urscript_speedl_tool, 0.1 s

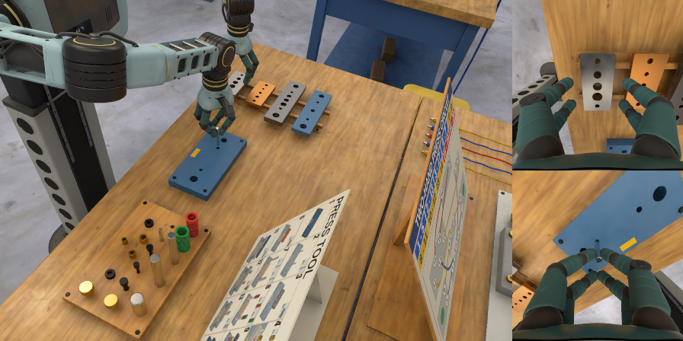R -54 722 788, -1 100 0, -89 -1 -46, 3, tips 19 -9 131, 19 11 131, -19 6 130, -19 -6 130. L -7 736 1050, 0 100 0, 90 0 -43, 66, tips 19 41 131, 19 -41 132, -19 -41 132, -19 41 131. Camera 803, 5 74 67, 100 -7 0

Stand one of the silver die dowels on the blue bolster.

speedl(in_tool([-0.001, -0.003, 0.011, 0.02, 0.00, 0.00]), a=5) # right
rq_move(255) # right
set_thumb([0.000, 0.000, 0.000]) # right
set_index([0.000, 0.000, 0.000]) # right
set_middle([0.000, 0.000, 0.000]) # right
set_ring([0.000, 0.000, 0.000]) # right
speedl(in_tool([0.000, 0.000, 0.000, 0.00, 0.00, 0.00]), a=5) # left
rq_move(104) # left
set_thumb([0.000, 0.000, 0.000]) # left
set_index([0.000, 0.000, 0.000]) # left
set_middle([0.000, 0.000, 0.000]) # left
set_ring([0.000, 0.000, 0.000]) # left
